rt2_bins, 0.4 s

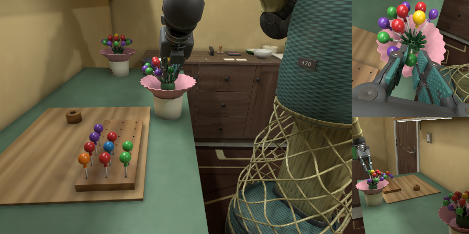R 590 -188 199, -23 -63 -74, -92 38 -4, 20. Camera 917 392 380, -46 -76 -46, -86 51 2

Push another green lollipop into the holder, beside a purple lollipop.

0 126 123 123 128 128 128 229
